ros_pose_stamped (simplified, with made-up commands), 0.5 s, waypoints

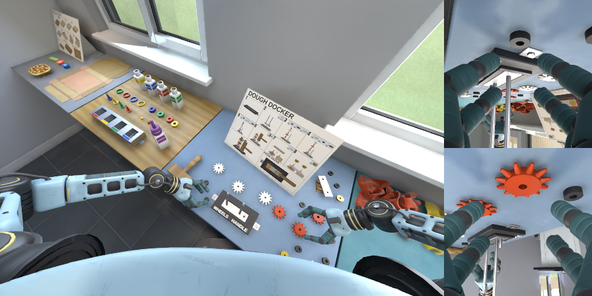R 231 -307 61, -6 64 -77, -100 -9 0, 57, tips 19 -37 131, 19 37 131, -19 36 131, -19 -37 131. L 317 96 56, -1 -67 -75, 100 -1 0, 32, tips 19 25 131, 19 -23 131, -19 -24 131, -19 24 131. Base. Camera 123 3 703, 56 4 -82, 6 -100 0
right_pose: {position: {x: 0.2307, y: -0.3073, z: 0.0613}, orientation: {x: -0.694, y: 0.633, z: 0.253, w: 0.230}}
right_gripper: {position: 0.0574}
right_thumb: {thumb_x: 0.0186, thumb_y: -0.0370, thumb_z: 0.1313}
right_index: {index_x: 0.0186, index_y: 0.0367, index_z: 0.1312}
right_middle: {middle_x: -0.0186, middle_y: 0.0364, middle_z: 0.1312}
right_ring: {ring_x: -0.0186, ring_y: -0.0366, ring_z: 0.1312}
left_pose: {position: {x: 0.3165, y: 0.0962, z: 0.0556}, orientation: {x: 0.665, y: 0.656, z: -0.254, w: 0.250}}
left_gripper: {position: 0.0317}
left_thumb: {thumb_x: 0.0186, thumb_y: 0.0245, thumb_z: 0.1307}
left_index: {index_x: 0.0186, index_y: -0.0234, index_z: 0.1309}
left_middle: {middle_x: -0.0186, middle_y: -0.0238, middle_z: 0.1309}
left_ring: {ring_x: -0.0186, ring_y: 0.0239, ring_z: 0.1309}
base: {forward: 0.0000, left: 0.0000, turn_left: 0.000}

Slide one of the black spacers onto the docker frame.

right_pose: {position: {x: 0.2255, y: -0.3097, z: 0.0559}, orientation: {x: -0.697, y: 0.631, z: 0.254, w: 0.229}}
right_thumb: {thumb_x: 0.0186, thumb_y: -0.0371, thumb_z: 0.1313}
right_index: {index_x: 0.0186, index_y: 0.0364, index_z: 0.1312}
right_middle: {middle_x: -0.0186, middle_y: 0.0365, middle_z: 0.1312}
right_ring: {ring_x: -0.0186, ring_y: -0.0365, ring_z: 0.1312}
left_pose: {position: {x: 0.3180, y: 0.0810, z: 0.0257}, orientation: {x: 0.619, y: 0.611, z: -0.352, w: 0.345}}
left_gripper: {position: 0.0321}
left_thumb: {thumb_x: 0.0186, thumb_y: 0.0246, thumb_z: 0.1307}
left_index: {index_x: 0.0186, index_y: -0.0237, index_z: 0.1309}
left_middle: {middle_x: -0.0186, middle_y: -0.0240, middle_z: 0.1308}
left_ring: {ring_x: -0.0186, ring_y: 0.0242, ring_z: 0.1308}
base: {forward: 0.0000, left: 0.0001, turn_left: 0.000}
